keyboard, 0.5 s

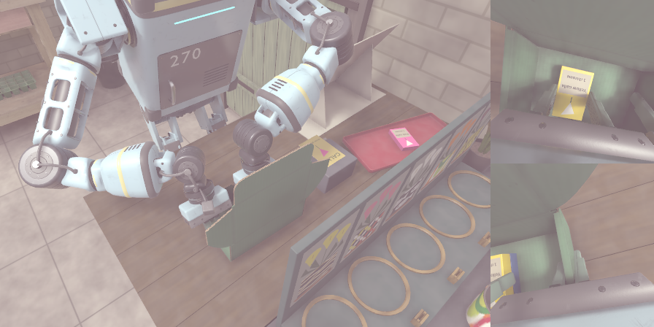R -70 715 419, 27 88 -38, -82 0 -58, 9. L 39 699 512, 12 98 -17, -82 0 -57, 55. Base. Camera 736, 0 73 69, 100 0 0

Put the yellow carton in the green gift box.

R> x9 L> f1 x3
